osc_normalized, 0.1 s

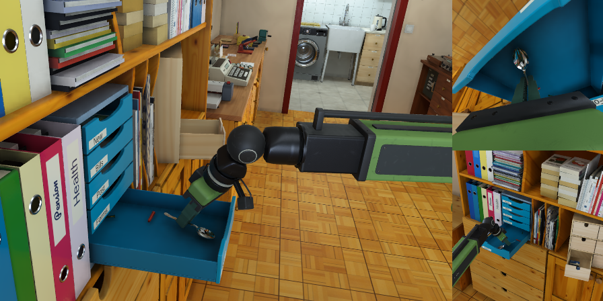R 766 77 957, 47 -20 -86, 41 91 1, 6. Camera 609 831 1461, 9 -91 -39, -99 -14 8

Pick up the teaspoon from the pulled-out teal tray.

[-0.006, 0.012, 0.004, -0.005, 0.004, -0.202, 0.90]
